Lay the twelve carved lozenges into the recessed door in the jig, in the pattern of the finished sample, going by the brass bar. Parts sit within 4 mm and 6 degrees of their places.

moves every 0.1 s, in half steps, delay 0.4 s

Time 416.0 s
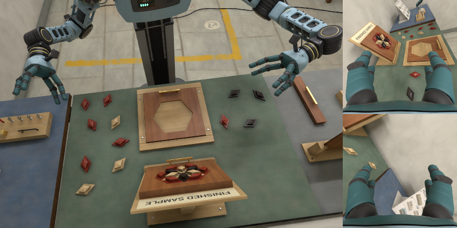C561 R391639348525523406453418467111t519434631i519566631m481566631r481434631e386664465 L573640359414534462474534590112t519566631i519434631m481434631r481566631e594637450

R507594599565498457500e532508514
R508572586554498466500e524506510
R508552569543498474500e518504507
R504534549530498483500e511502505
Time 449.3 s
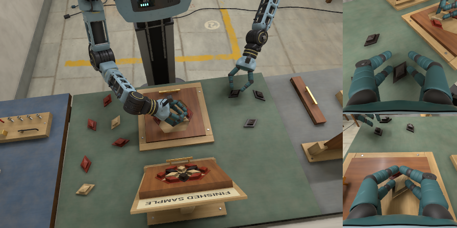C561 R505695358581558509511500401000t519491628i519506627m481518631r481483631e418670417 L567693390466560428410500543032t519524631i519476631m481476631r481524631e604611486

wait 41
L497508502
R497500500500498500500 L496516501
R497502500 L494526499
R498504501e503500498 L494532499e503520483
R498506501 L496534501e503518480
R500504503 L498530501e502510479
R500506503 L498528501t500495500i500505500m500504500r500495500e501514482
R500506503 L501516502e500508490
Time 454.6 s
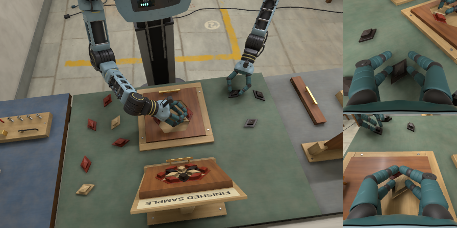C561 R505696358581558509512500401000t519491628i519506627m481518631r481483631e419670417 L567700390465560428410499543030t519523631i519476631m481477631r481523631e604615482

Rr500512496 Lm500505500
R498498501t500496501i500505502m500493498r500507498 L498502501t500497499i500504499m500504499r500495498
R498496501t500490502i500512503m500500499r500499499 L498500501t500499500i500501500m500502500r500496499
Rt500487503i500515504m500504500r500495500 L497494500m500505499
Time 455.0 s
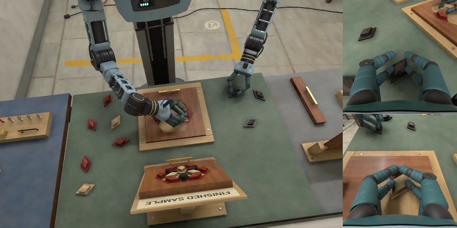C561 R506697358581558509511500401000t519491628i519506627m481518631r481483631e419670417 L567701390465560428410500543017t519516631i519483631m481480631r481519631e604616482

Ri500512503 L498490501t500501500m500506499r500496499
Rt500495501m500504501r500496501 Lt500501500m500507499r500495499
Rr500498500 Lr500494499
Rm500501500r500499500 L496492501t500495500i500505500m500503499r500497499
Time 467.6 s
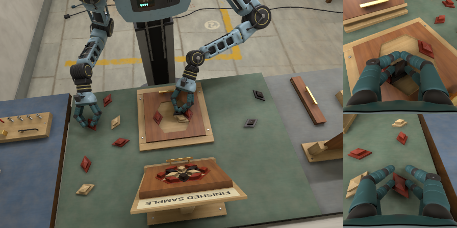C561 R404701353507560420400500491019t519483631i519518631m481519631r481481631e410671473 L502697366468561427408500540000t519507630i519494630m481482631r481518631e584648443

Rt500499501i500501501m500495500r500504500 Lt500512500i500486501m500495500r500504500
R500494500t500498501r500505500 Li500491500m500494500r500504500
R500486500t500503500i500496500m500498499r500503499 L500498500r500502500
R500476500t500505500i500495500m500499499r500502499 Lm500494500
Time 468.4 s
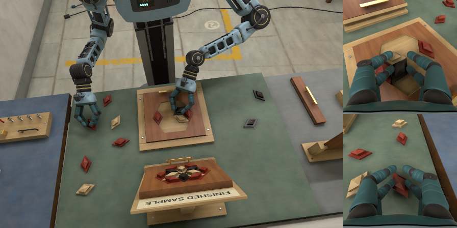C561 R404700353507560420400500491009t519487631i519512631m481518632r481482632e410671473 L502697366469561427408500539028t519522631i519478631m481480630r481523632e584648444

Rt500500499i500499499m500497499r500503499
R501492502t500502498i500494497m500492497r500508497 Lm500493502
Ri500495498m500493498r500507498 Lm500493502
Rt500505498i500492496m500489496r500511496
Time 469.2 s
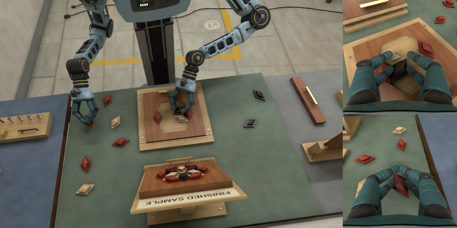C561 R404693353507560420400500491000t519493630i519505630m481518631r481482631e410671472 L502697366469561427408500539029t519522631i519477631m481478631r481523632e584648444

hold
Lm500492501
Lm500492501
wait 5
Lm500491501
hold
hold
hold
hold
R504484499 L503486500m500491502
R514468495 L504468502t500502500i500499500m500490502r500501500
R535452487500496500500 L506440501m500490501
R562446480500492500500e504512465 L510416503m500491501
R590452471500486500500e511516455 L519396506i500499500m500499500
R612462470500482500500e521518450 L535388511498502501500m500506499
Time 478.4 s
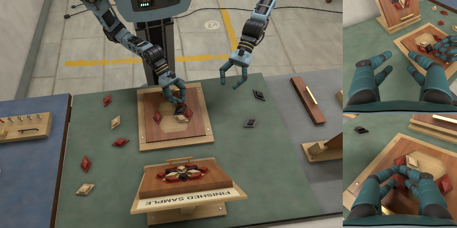C561 R503695376547562437420501440000t519493631i519506631m481518631r481483631e425674467 L553672378460557428413500549032t519524631i519476631m481476631r481524632e604612482

R499504498
R499502498
R499502498499500498500
R498502501496500498500
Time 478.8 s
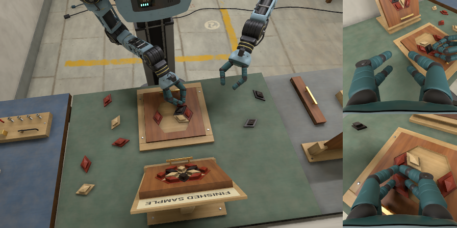C561 R503696375547568443420506441000t519493631i519506631m481518631r481483631e428675464 L552672378460557428413500549032t519524631i519476631m481476631r481524632e605612482

R497504502490500497500
R496504505484500499500
R498506507482500499500
R499504508482500499500
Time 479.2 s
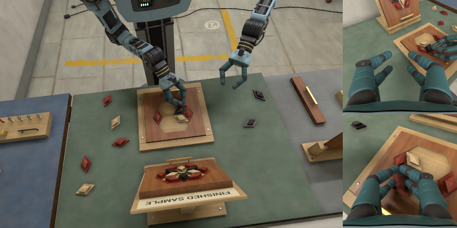C561 R503696375547568444420506441000t519493631i519506631m481519631r481483631e429675463 L552672378460557428413500549032t519524631i519476631m481476631r481524632e604612482

R498504507
hold
hold
hold
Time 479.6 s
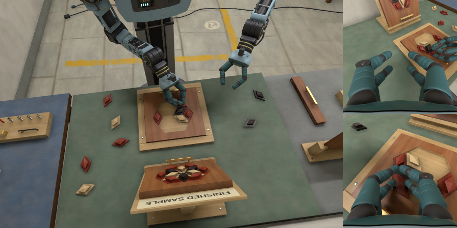C561 R503697375547563439420502440000t519493631i519506631m481519631r481483631e427674465 L552672378460557428413500549032t519524631i519476631m481476631r481524632e604612482

hold
hold
hold
hold
hold
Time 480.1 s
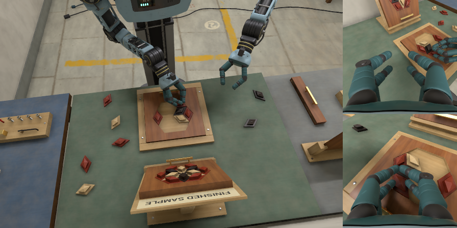C561 R503697376548560436420500440000t519493631i519506631m481519631r481483631e426674467 L552672378460557428413500549032t519524631i519476631m481476631r481524632e605612482

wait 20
R498498501r500506498
Rt500499499i500500499m500495498r500504498
Rt500492500i500508500m500499499r500499499
Rt500486501i500515501m500503500r500495500
R498498501499500498500t500487501i500515501m500504500r500494500
hold
R497498502r500498500
hold
hold
R498496501
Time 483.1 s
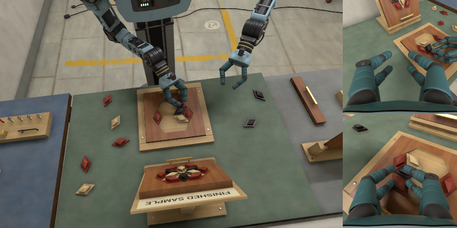C561 R503697376548561436420500440021t519480631i519517631m481521631r481479631e426674467 L552672378460557428413500549032t519524631i519476631m481476631r481524632e605612482

R498482501
R496464498t500499500i500502500m500501500r500499500
R485444489500504500500e510502490
R470430472500510500500t500499500e515504484
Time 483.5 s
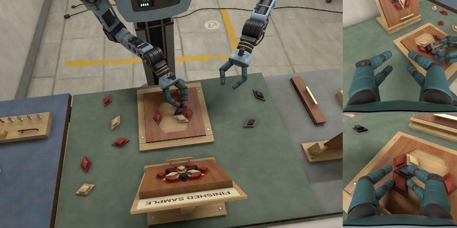C561 R503697376548560436420500440028t519477631i519522631m481523631r481477631e425674467 L552672378460557428413500549032t519524631i519476631m481476631r481524632e605612482

R445434448498522501500r500499500e520504480
R424446427498530501500
R408464411499536498500
R402476403499540498500
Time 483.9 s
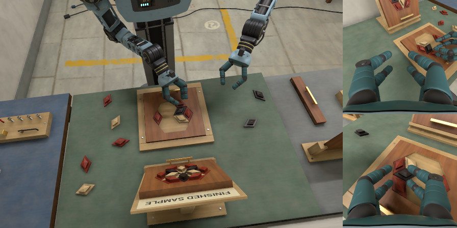C561 R502691375547560436419500441031t519477631i519524631m481524631r481477631e426674467 L552672378460557428413500549032t519524631i519476631m481476631r481524632e605612482

R398488401499542498500
R398494401497542500500e507508445
R395496401498542501500e493510433
R394498399498542501500e493510429
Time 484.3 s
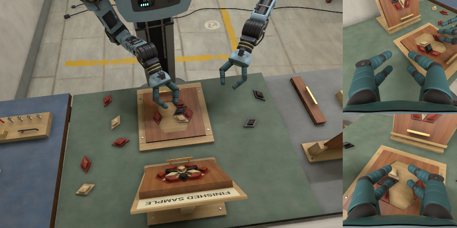C561 R490683363537560429411500454031t519476631i519524631m481524631r481476631e429675463 L552672378460557428413500549032t519524631i519476631m481476631r481524632e605612482

R393498397498542501500e505504429
R396498398497542500500e515500432
R397498399497542500500e518496430
R397498399497542500500e517492425
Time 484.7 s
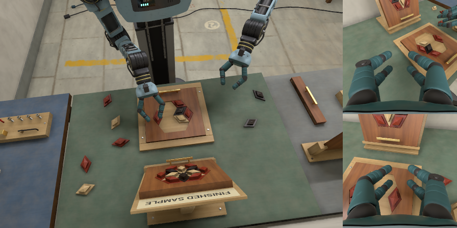C561 R474682347521560422403500475031t519476631i519524631m481524631r481476631e431676456 L553672378460557428413500549032t519524631i519476631m481476631r481524632e604612482

R394498399498544501500e516490419
R394498399498542501500
R395498401498542501500
R397498399498542501500
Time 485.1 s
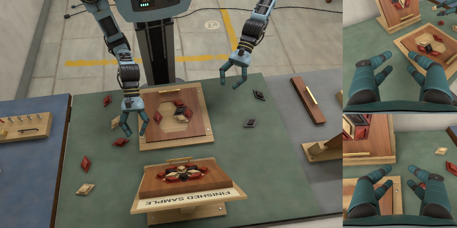C561 R458682331503559419400500497031t519476631i519524631m481524631r481476631e432676444 L553672378460557428413500549032t519524631i519476631m481476631r481524632e604612482

R397498399497542500500
R397500399497542500500
R395504401498542501500e489452397
R397508402498540501500e485442395
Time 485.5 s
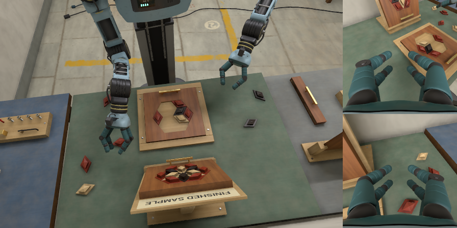C561 R441682315484559421402500519031t519476631i519524631m481524631r481476631e434674431 L552672378460557428413500549032t519524631i519476631m481476631r481524632e604612482

R404518409498538501500e487436401
R415528421498534501500
R435538438498526501500
R454544457498518501500
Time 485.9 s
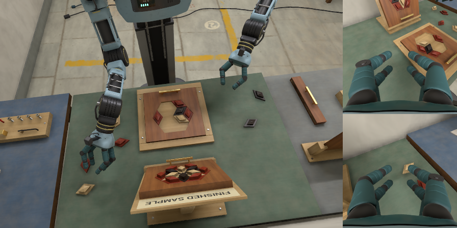C561 R425683299467558426409500541031t519476631i519524631m481524631r481476631e435669416 L553672378460557428413500549032t519524631i519476631m481476631r481524632e604612482

R471542477
R486536491
R493524498
hold
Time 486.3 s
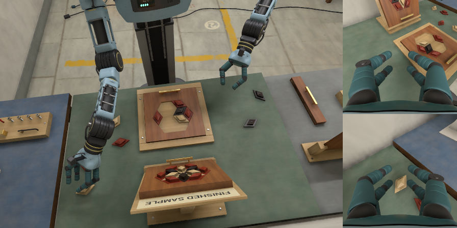C561 R412688286454558433418499557031t519476631i519524631m481524631r481476631e432659401 L552672378460557428413500549032t519524631i519476631m481476631r481524632e604612483

hold
hold
hold
R499512506499500498500
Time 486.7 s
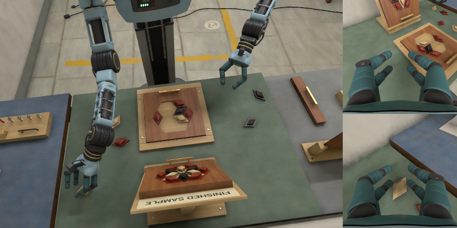C561 R409693284451557434419500559031t519476631i519524631m481524631r481476631e430655397 L552672378460557428413500549032t519524631i519476631m481476631r481524632e604612483

R500524507
R502534506
R501534504
R500530503
R500522503t500505500i500494500m500495500r500505500
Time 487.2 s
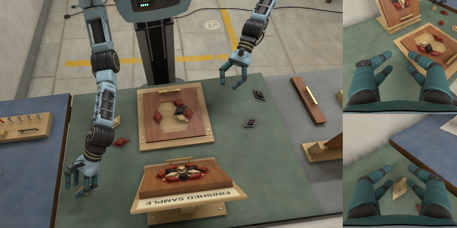C561 R409694284452557434419500559031t519476631i519524631m481524631r481476631e430655396 L552672378460557428413500549032t519524631i519476631m481476631r481524632e604612483

R500514503
R500508503t500505500i500494500m500495500r500505500
Rt500506500i500494500m500495500r500505500
Rm500495500r500505500
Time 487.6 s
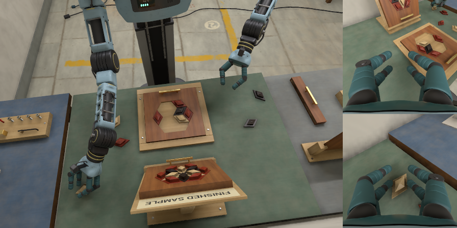C561 R410699284452557434419500559031t519476631i519524631m481524631r481476631e430655396 L552672378460557428413500549032t519524631i519476631m481476631r481524632e604612483

Rt500503499i500495499m500495499r500505499
Rt500504497i500492496m500491496r500509496
Rt500499500i500500499m500496499r500504499
Rt500499501i500502501r500505500
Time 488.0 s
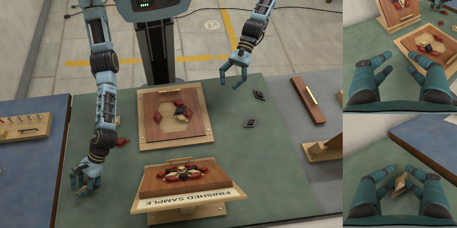C561 R410701285452557434419500559019t519482631i519518631m481519631r481481631e430654396 L552672378460557428413500549032t519524631i519476631m481476631r481524632e604612483

R497494502m500495500
R497486502t500504501i500498502m500499500r500501500
R497476502i500496500
R498466501t500505500i500495500m500499499r500500499
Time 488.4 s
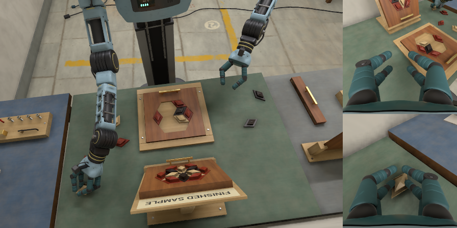C561 R410701284452557434419500559008t519487630i519511629m481518631r481482631e429654396 L552672378460557428413500549032t519524631i519476631m481476631r481524632e604612482

R500460503t500506500i500494500m500499499
R500460503t500506500i500495500
R498472504t500505500i500495500
R497484502t500502498i500496498m500494498r500506498
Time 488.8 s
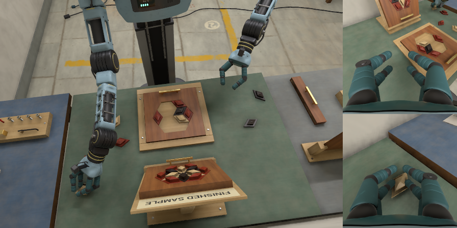C561 R410700284452557434419500559008t519488631i519512631m481519632r481482632e430655396 L552672378460557428413500549032t519524631i519476631m481476631r481524632e604612482

Rt500502498i500496497r500507498
hold
hold
hold
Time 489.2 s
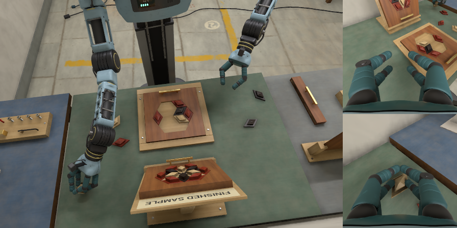C561 R410694285452558434419500559000t519494632i519508632m481518631r481481632e430655397 L552672378460557428413500549032t519524631i519476631m481476631r481524632e604612483

R502482506500498500500
R508466511500496500500
R526452528500488500500
R543446548500480500500
R565452572500472500500
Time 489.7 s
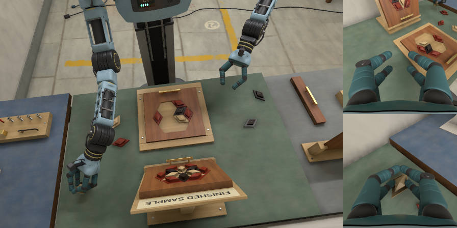C561 R410693285452557434419500559000t519494631i519507630m481518631r481482631e431656397 L552672378460557428413500549032t519524631i519476631m481476631r481524632e604612483

R579462588498464501500
R589476598498460501500
R593486603498458501500e507554609
R595494604500456500500
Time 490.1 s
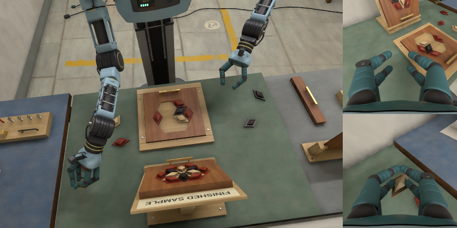C561 R414686289457558431415500553000t519494631i519507630m481518631r481482631e433660402 L552672378460557428413500549032t519524631i519476631m481476631r481524632e604612483

R597500605500456500500
R597500605499456498500
R597502605499456498500e486524597
R598500604499456498500e480518591
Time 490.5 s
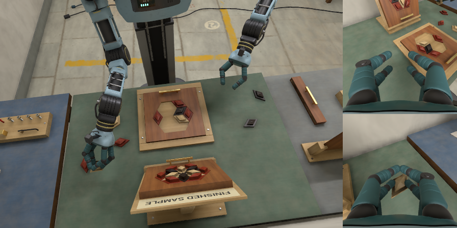C561 R429682304472557423406500534000t519494631i519507630m481518631r481482631e436669418 L552672378460557428413500549032t519524631i519476631m481476631r481524632e604612482

R598502604500454500500
R597502605500454500500
R597502605502454499500
R597502605500456497500e467502571
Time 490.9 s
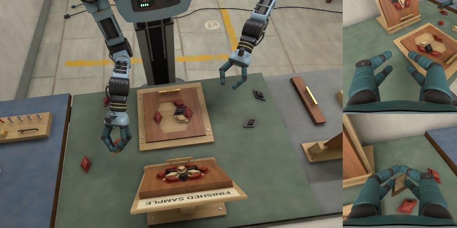C561 R445682320491556418401500511000t519494631i519507630m481518631r481482631e436675434 L552672378460557428413500549032t519524631i519476631m481476631r481524632e604612482

R597502605500456497500
R595502604499456498500
R595502604500454500500
R592504599500456500500
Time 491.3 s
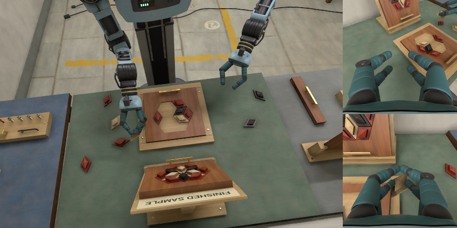C561 R461682336511556418401500487000t519494631i519507630m481518631r481482631e432676448 L552672378460557428413500549032t519524631i519476631m481476631r481524632e604612482

R588508594502458499500
R580514586500462497500e467494526
R572520579500466497500e467496519
R556532563502472499500
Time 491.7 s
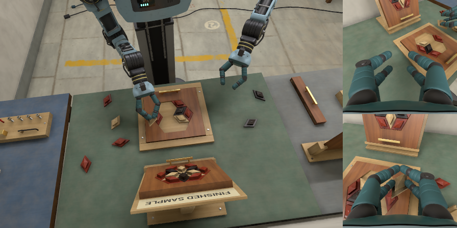C561 R476682352529556422407500464000t519494631i519507630m481518631r481482631e427676458 L552672378460557428413500549032t519524631i519476631m481476631r481524632e604612482

R541542549502478499500
R525548531
R512548516
R503540508
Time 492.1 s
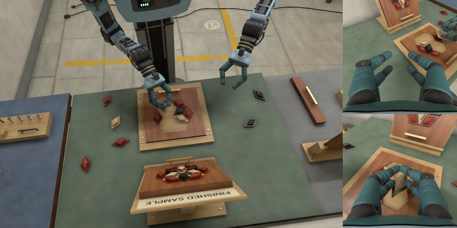C561 R489684365544555429415500447000t519494631i519507630m481518631r481482631e423675463 L552672378460557428413500549032t519524631i519476631m481476631r481524632e604612482

R498532504
R497520502
hold
hold
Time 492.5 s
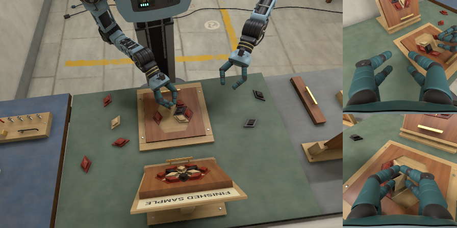C561 R494691370549556433419501441000t519494631i519507630m481518631r481482631e420675465 L552672378460557428413500549032t519524631i519476631m481476631r481524632e604612482

hold
hold
R500502503498500501500
R501504502
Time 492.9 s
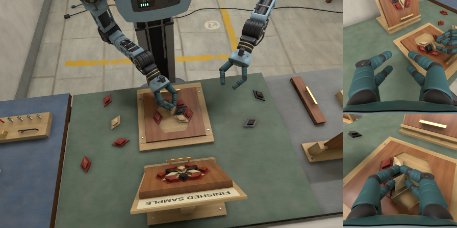C561 R494695370550556433420501441000t519494631i519507630m481518631r481482631e419674466 L552672378460557428413500549032t519524631i519476631m481476631r481524632e604612482

R501508502
R500508500
R500508503
R500506503
R502504503
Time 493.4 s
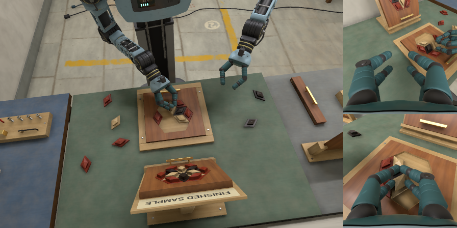C561 R494695370549556433420500441000t519494631i519507630m481518631r481482631e419674466 L552672378460557428413500549032t519524631i519476631m481476631r481524632e604612482

R502502503
hold
R500500503
Rt500497500i500501500m500497499r500503499
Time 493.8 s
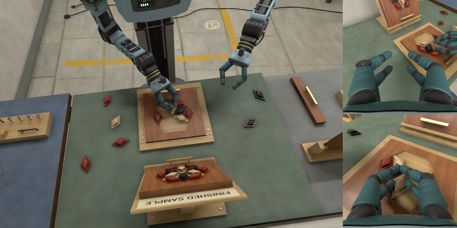C561 R494697370549556433420500441000t519494631i519507630m481518631r481482631e419674466 L552672378460557428413500549032t519524631i519476631m481476631r481524632e604612482

Rt500489501i500509501m500501500r500499500
Rt500485501i500515501m500504500r500495500
R498498501t500487500m500504500
Rm500503500r500494500
Rr500493501
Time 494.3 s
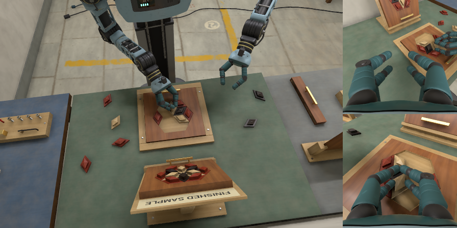C561 R495697370549556433420500441000t519493631i519507630m481518631r481482631e420674466 L552672378460557428413500549032t519524631i519476631m481476631r481524632e604612482

Rr500493501
Rr500493501
Rr500492501
hold
